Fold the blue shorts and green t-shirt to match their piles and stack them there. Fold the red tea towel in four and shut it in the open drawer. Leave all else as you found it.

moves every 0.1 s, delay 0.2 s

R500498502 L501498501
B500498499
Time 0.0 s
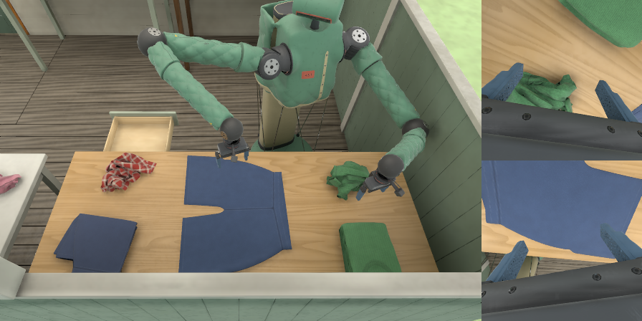C555 R491774436500600500406500466110e409687528 L638789406500600500406500466110e714784495

B499494497
R500499501 L499499502 B497488494
B495482490
B494476487
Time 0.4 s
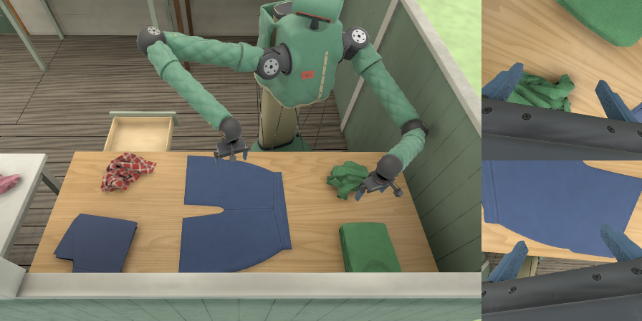C555 R487774436500600500406500467110e405687529 L635790405500600500406500467110e710784493

B493470484
B492465482
B491461479
B490458477
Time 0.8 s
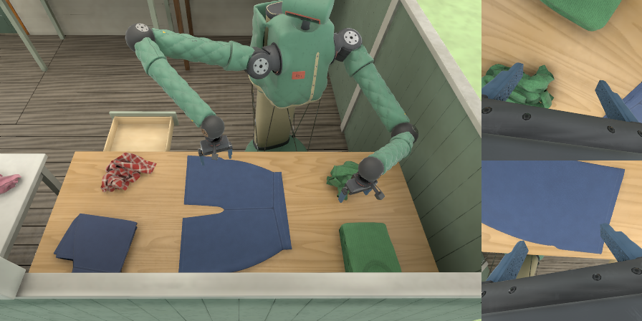C555 R467774440500600500404500471110e390687536 L612789402500600500404500471110e692784486

B489454475
B488451474
B487450473
B487448472
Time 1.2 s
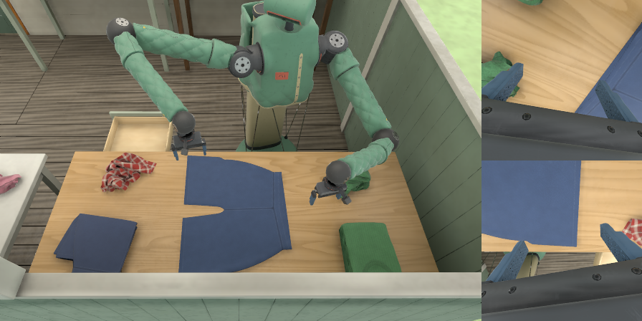C555 R437774446500600500402500478110e367687548 L579789398500600500402500478110e665784476

B487448472
B487449472
B488450473
L502498501 B489452474
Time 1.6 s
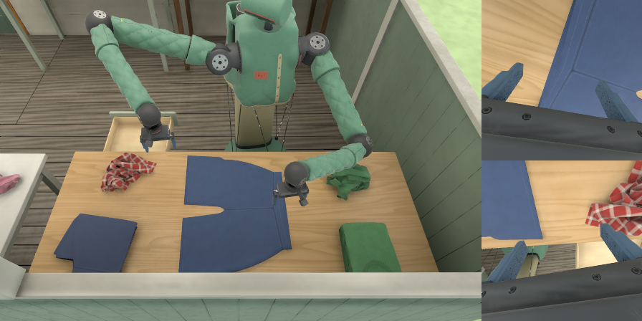C555 R402774457500600500401500486110e341687564 L540789397500600500401500486110e632784468

B489455476
B490460479
B491463480
B492468482
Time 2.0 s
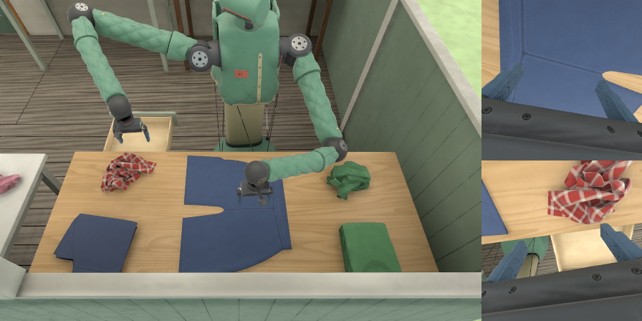C555 R373774468500600500400500493110e319687579 L507789399500600500400500493110e604784463

B493473485
B495479489
B497484492
B498491495
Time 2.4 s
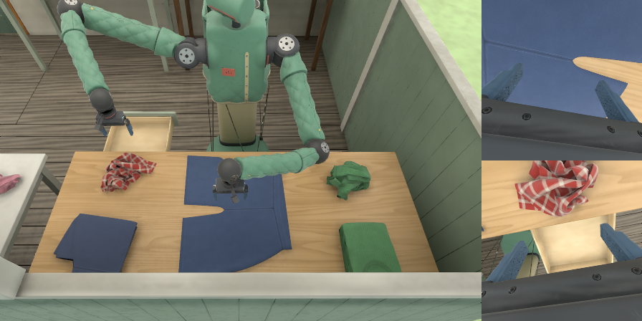C555 R355774476500600500400500498110e307687589 L486789401500600500400500498110e586784461

hold
hold
hold
hold
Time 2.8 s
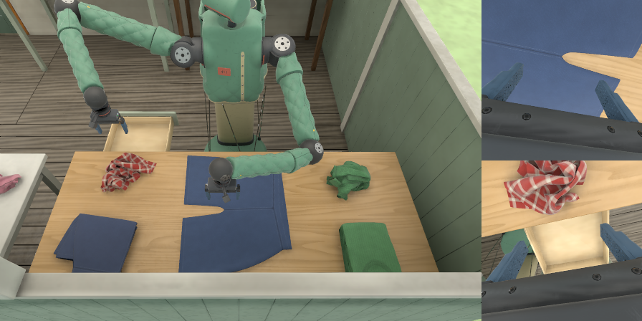C555 R352774478500600500400500499110e304687591 L482789401500600500400500499110e582784461

hold
R505498493497500500500 L508496500498500500500e509489498
R513495483494500500500 L519492498495500500500e525479499
R521493473491500500500 L532488496493500500500e540468501
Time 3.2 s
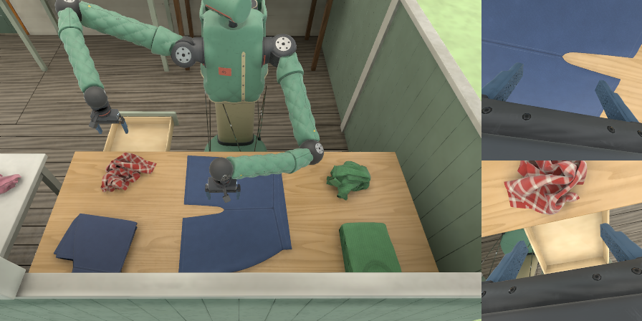C555 R352774477500600499400500499110e304688591 L482789401500600499400500499110e584782460

R524492466489500500500 L537487496492500500500e546463504
R524492466489500500500 L538486495492500500500e544464506
R520493471490500500500 L531488497493500500500e536469507
R517494474491500500500e490546471 L528488497493500500500e531472507
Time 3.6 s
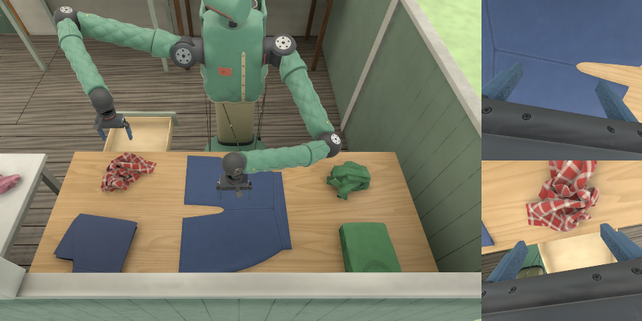C555 R363771462500599483400500499110e300700581 L498784399501599487400501499110e603768462

R515494477492500500500e496524475 L525489498494500501500e524482509
R514494480492500500500e504486480 L523491498495500501500
R515494481492500500500e510461482 L522492498495500500500
R517493480492500500500e512462478 L525491498494500500500
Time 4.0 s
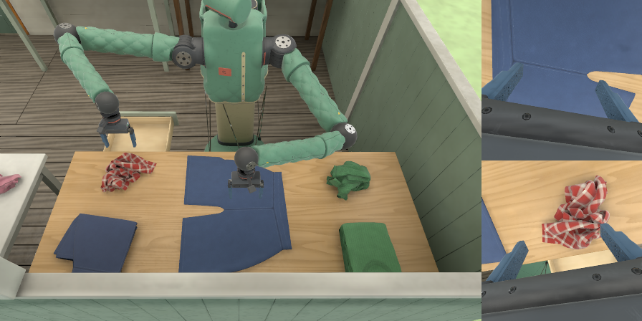C555 R368770452500596473400500499110e298707573 L507781398500598479400500499110e615759466

R520492472491500500500 L531488496493500500500
R523492465489500500500 L537486495491500500500
R526492463488500500500 L539486495490500500500
R525491465487500500500 L538486496491500500500
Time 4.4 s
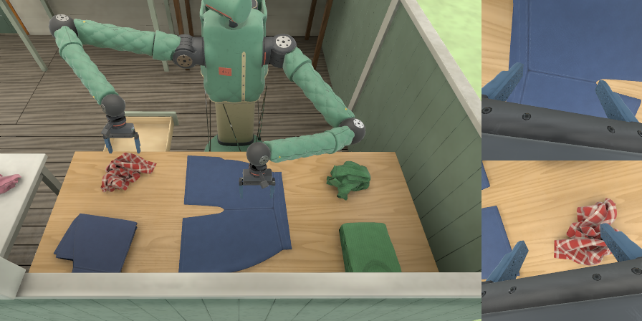C555 R377767440500592461400500499110e304692563 L520777396501595469400500498110e626757473

R521491471489499499500 L532487497493500500500
R515493480492499499500 L522491498495500500500
R507496490 L511495500497500500500
hold
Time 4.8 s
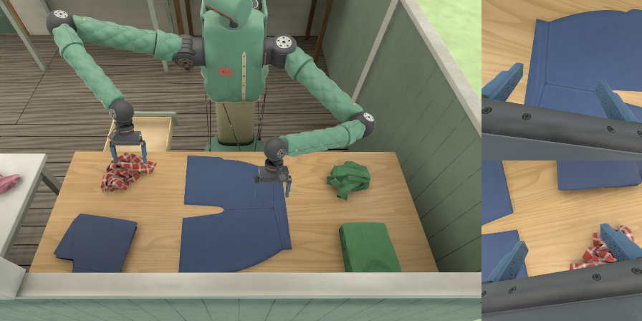C555 R385764427501585448400500499110e309684553 L533772394501591459400500499110e636756480

hold
hold
hold
hold
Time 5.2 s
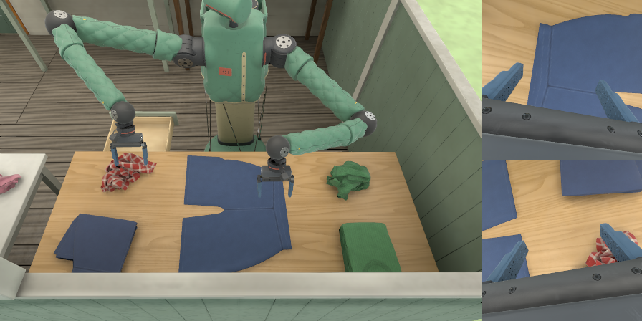C555 R386764426501585447400501498110e309683552 L534772394501591458400500499110e637756481

R501497502 L502498501
R500496503 L502497502
hold
hold
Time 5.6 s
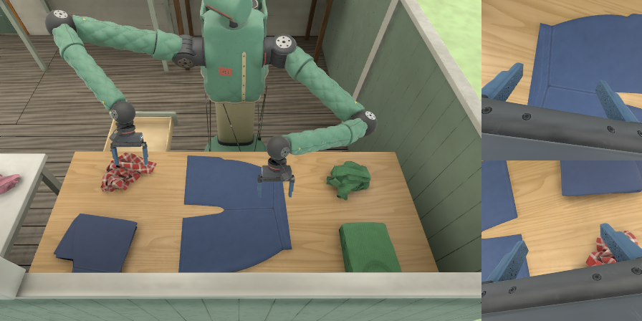C555 R386764427501585447400500498110e309683552 L534772394501591458400500499110e637756481

hold
hold
B502500499
R501498502 B509500499
B517500499
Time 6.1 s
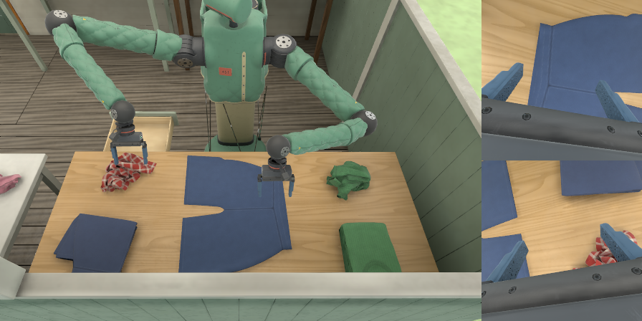C555 R386764427501585447400500498110e309683552 L534772394501591458400500499110e637756480

B523500499
B528500499
B528500499
B525500499
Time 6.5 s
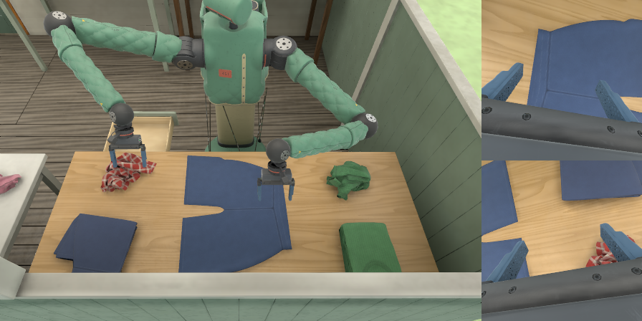C555 R385764420501585447400500499110e309683543 L533772386501591458400500499110e637756471

B519500499
L501495505499500500500 B511499500
hold
hold
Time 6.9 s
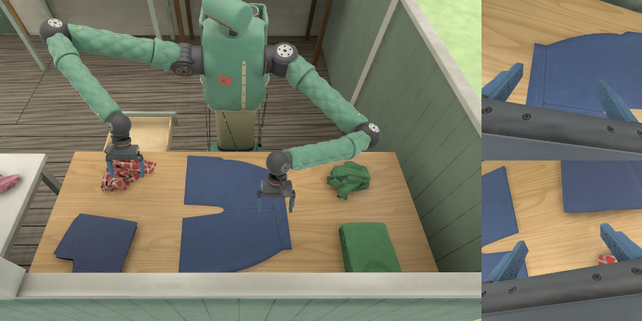C555 R385764410501585447400500499110e309684537 L533772376500591458400500499110e637756463

L501499501
hold
hold
hold
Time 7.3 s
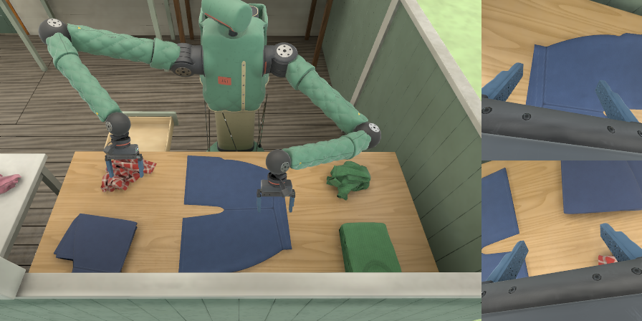C555 R385763411501585447400501499110e309683536 L533771377501590457400500499110e637756463

hold
hold
hold
hold
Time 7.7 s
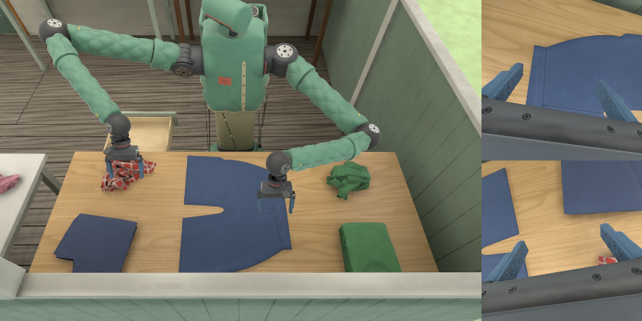C555 R385764410501585447400500499110e309683536 L533772376501591458400500499110e637756462

hold
R501499501
Re503494491 L501499501e497501498
Le496499498
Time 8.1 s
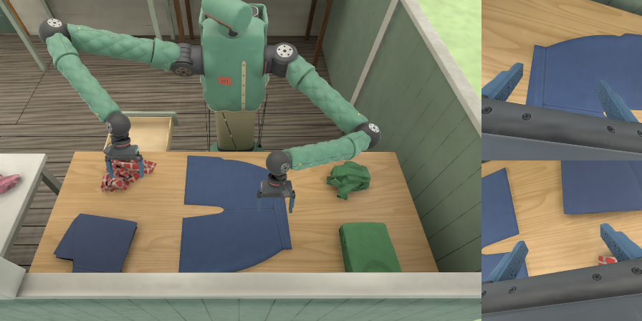C555 R385764410501585447400500499110e309683536 L533772377501591458400500499110e637756462

Re503490489 Le498497499
Re503489488 L501500502e498497500
R501499501e503487488 Le498495500
Re503486487 L501500501e498495500
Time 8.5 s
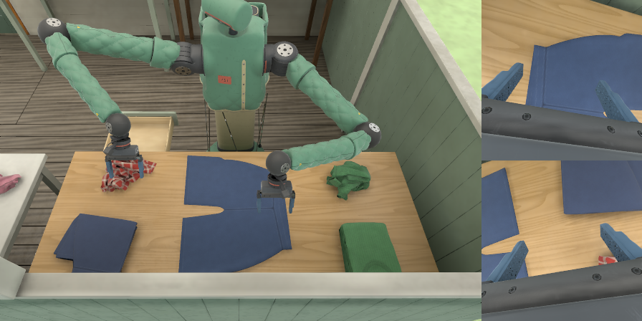C555 R385764410501585447400500499110e309681535 L533772377500591458400500499110e637754463

Re503485487 Le498494500
Re503484486 Le498492501
Re503483485 Le498492501
Re503482484 Le498491501
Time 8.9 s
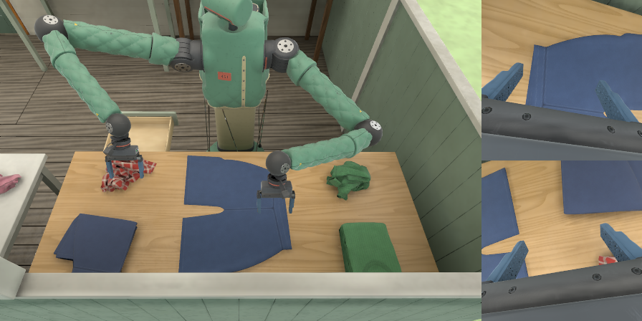C555 R385764410501585447400500499110e309676533 L533772377500591458400500499110e637751464

R501499502e503482484 Le498491501
Re504482484 Le497490501
Re504483484 Le497491501
Re504483484 Le497491501
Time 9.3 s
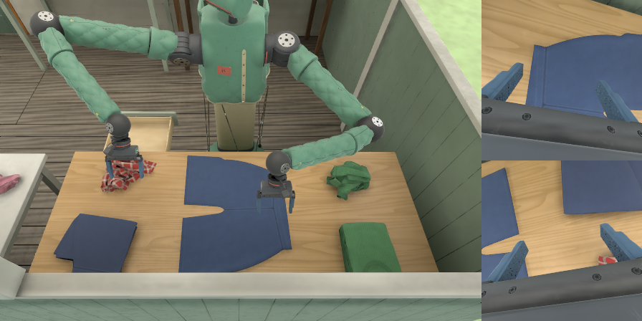C555 R385764410501585447400501499110e308670529 L533772377500591458400500499110e638746466

Re504483483 Le497491501
Re504483483 Le497491501
Re504483483 Le496491501
Re504483482 Le496490501
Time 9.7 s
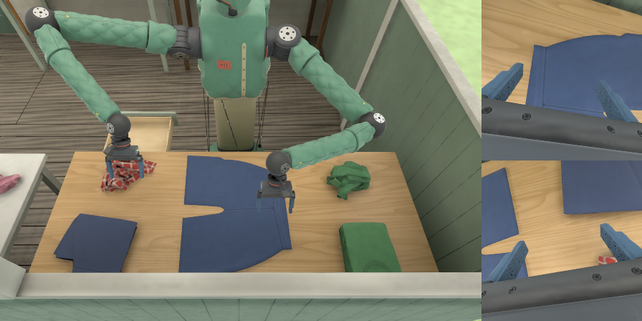C555 R385764410501585447400501499110e308664526 L533772377501591458400500499110e638741467

Re504483482 Le496489501
Re504483482 Le496488501
R501498502e505484482 Le496489501
Re505484482 Le496490500
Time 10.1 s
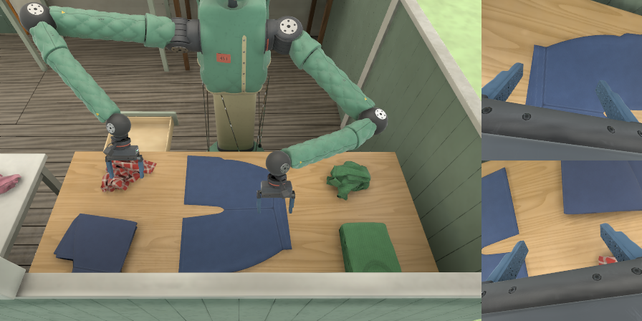C555 R385764410501585447400501499110e308658522 L533772377501591458400500499110e638736468

Re505487484 Le496492500
Re504489485 Le495494499
Re504491486 L501498501e495495499
L501497501e495496498
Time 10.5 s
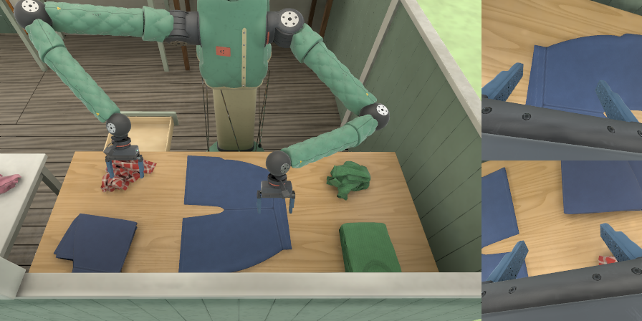C555 R385764410501585447400500499110e309653519 L533772377501591458400500499110e638732469

R500498502 Le496498498
hold
hold
hold
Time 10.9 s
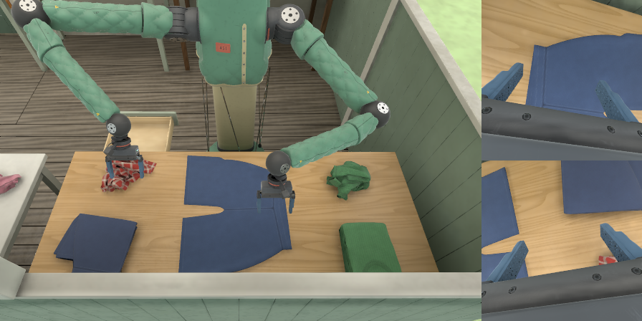C555 R385764410501585447400501499110e308652518 L533772377501591458400500499110e638730470

hold
hold
R499497501
R497497502
R496497502
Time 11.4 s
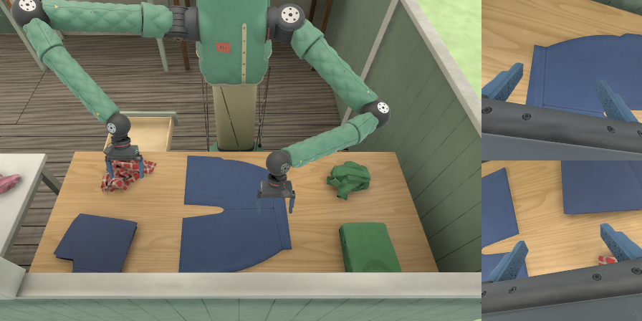C555 R385764410501585447400501499110e308652518 L533772377501591458400500499110e638730470

R494496502500501500500
R493496502e503495495
R491496503500501501500e503495496
R490496503499501501500e502497498
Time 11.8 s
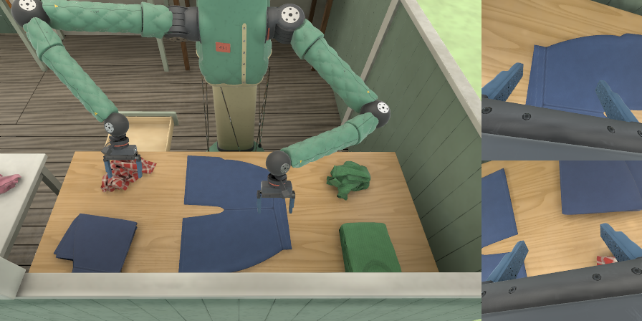C555 R382763410501585447400501500110e307652520 L533772377501591458400500499110e638730470

R489496503
R487496503500502500500
R486496503
R485496504500502501500
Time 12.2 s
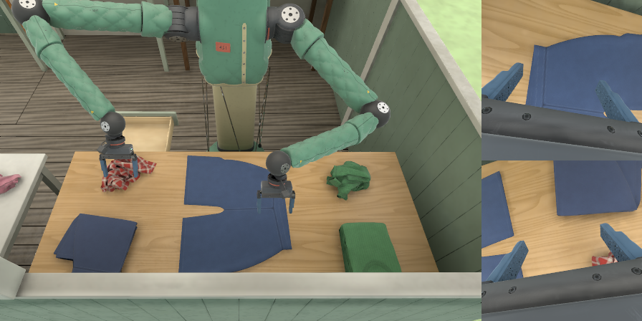C555 R378763411500584446400500501110e306653525 L533772377501591458400500499110e638730470

R484496504e500499502
R484496504499501500500e500499503
R484496504499502500500
R483497506500502500500
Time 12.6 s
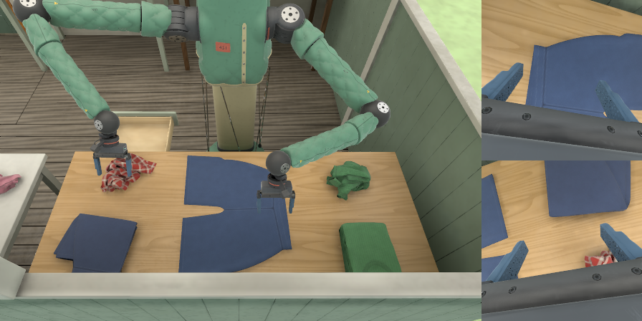C555 R371762412498584446400500503110e304654530 L533772377501591458400500499110e638729470

R483498506500502500500
R484498506
R484498506500502500500
R484499507500502499500
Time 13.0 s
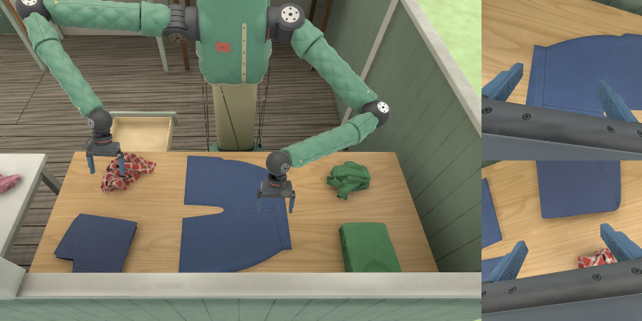C555 R364762413497584446400500506110e301659538 L533772377501591458400500499110e638729470

R484500507
R484501507500501499500
R485502507500501499500
R487503508500501498500
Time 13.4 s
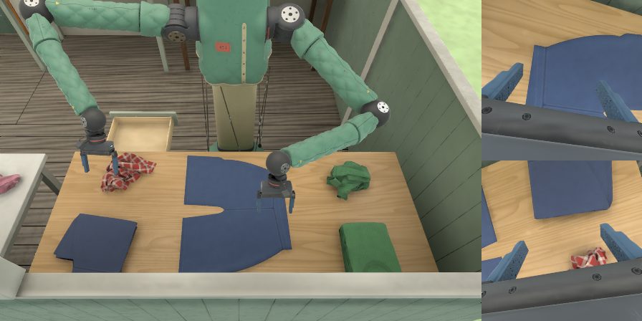C555 R357762415497584446400502508110e298664545 L533772377501591458400500499110e638729470

R490503508500500498500e498508506
R491504508500500498500e497513507
R493506507500500498500e496521507
R495507505500499498500e495529507
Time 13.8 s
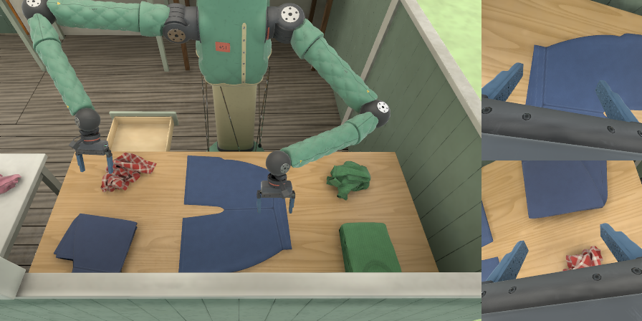C555 R351765417499584446400505508110e297667550 L533772377501591458400500499110e638730470

R498508505500499497500e495538508
R500509504500499497500e495542508
R504509502500498497500e495545507
R506510501500497497500e496547505
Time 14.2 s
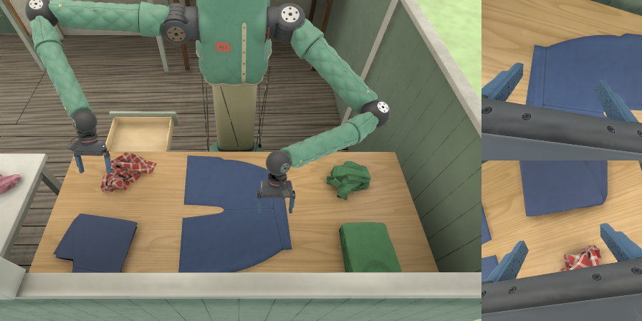C555 R349769418503584446401509508110e296673553 L533772377501591458400500499110e638730470

R508510500500497496500e497551505
R510510498499497496500
R514509496499496496500
R516510496500496497500e501546495
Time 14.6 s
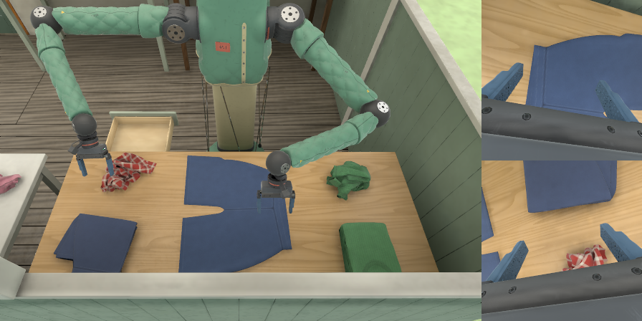C555 R352774418510584447401514504110e295686555 L533772377501591458400500499110e638730470

R518510495499496497500
R522509492499495496500
R524510492499494496500e504541488
R524507491499494496500e505535485
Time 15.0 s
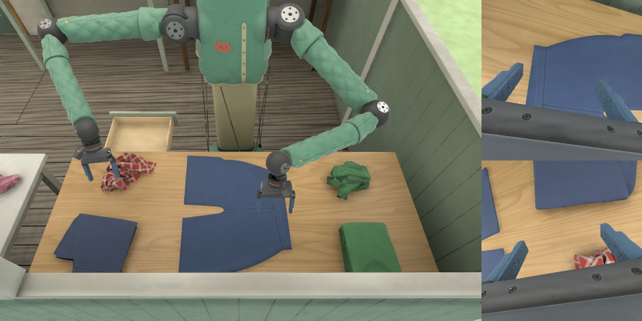C555 R358779415518583447402519497110e295699553 L533772377501591458400500499110e638730470

R527505490498493497500e506534483
R530505489498493497500e507534481
R531504488498492497500e508531478
R532503488498492497500e509529476
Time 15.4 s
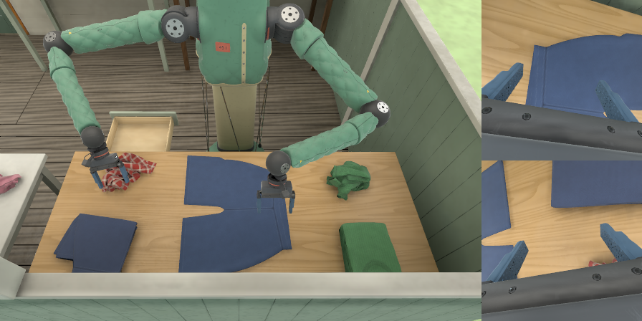C555 R369783411527581448404524487110e297710548 L533772377501591458400500499110e638730470

R534502488498492497500e510528474
R534500488498492498500e510525474
R535498487498492498500e511522471
R537497487498491498500e512520469
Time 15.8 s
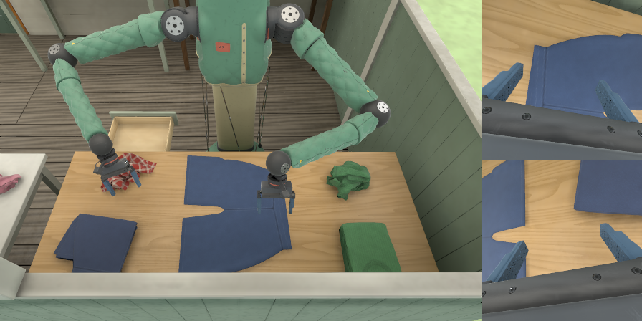C555 R383785405537578450407528476110e300719539 L533772377501591458400500499110e638730470

R536496488498491499500e512518470
R536495488497491500500e513515468
R536495488497491500500e513513468
R535494489498491500500e514513468
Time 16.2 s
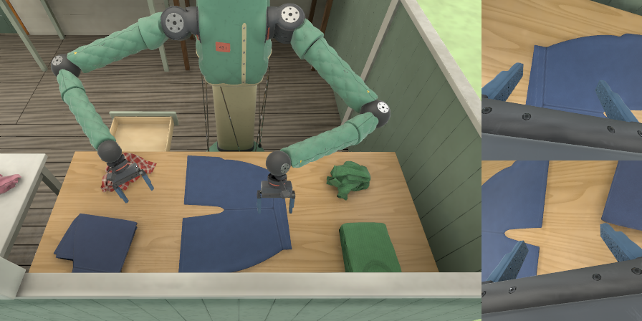C555 R398784399545576453412529463110e304724528 L533772376501591458400500499110e638730470

R532494489498491501500e514510468
R530495489498491503500e514507467
R526496489499492504500e515505467
R522497489500492506500e515503467
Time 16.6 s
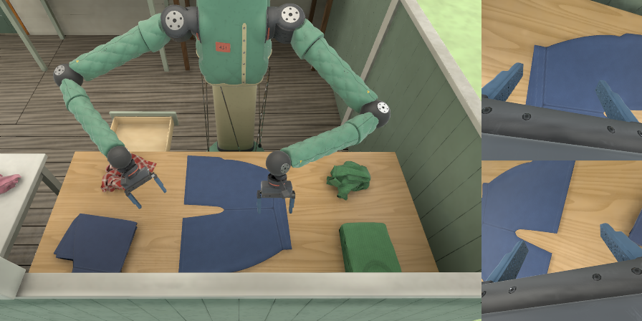C555 R412783394550575457417527450110e309727517 L533772377501591458400500499110e638730470

R519498489500492507500e516502467
R515499488500492508500e517502467
R511499488501492509500e517501468
R508499489502492511500e516498469
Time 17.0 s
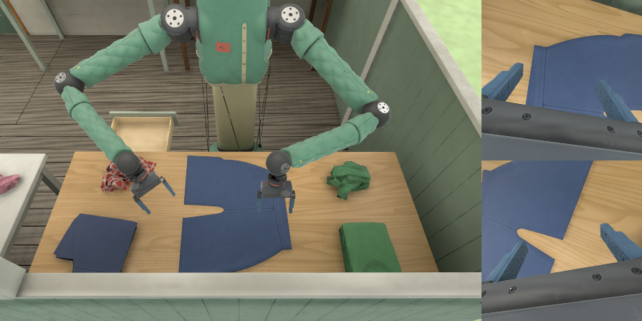C555 R421782389548579463422519440110e314726505 L533772377501591458400500499110e638729470

R505499489502493512500e517497469
R503498489502494511500e517495470
R500497489502494512500
R499496489502494512500
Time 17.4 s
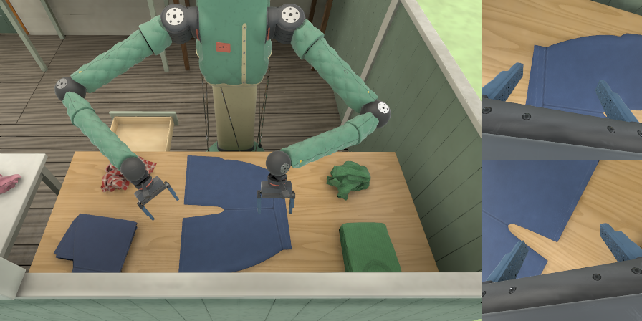C555 R424783383539587469427509432110e320724494 L533772376501591458400500499110e638729470

R498495489502495511500
R498495491502495511500e516493475
R497494492502496510500e515490476
R497492491502496510500
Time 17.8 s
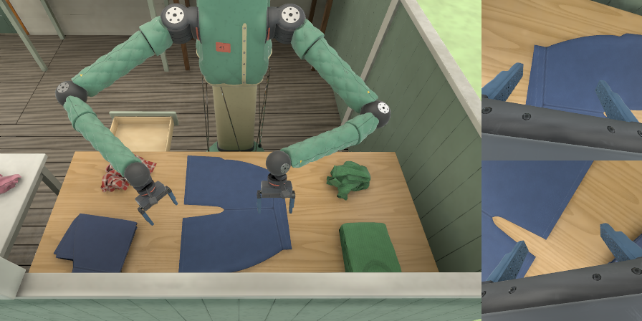C555 R423782378527593475432500426110e325721486 L533772377501591458400500499110e638729470

R497492492502496509500
R497492493502497509500
R497491494501497508500
R497492495501497507500e513493483
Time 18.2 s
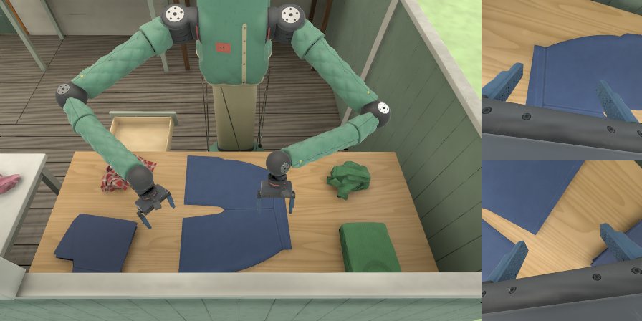C555 R421780374515597479438493422110e329717479 L533772377501591458400500499110e638729470

R498493496501498506500
R499492496501499506500
R498493497501499505500
R498494498501499504500
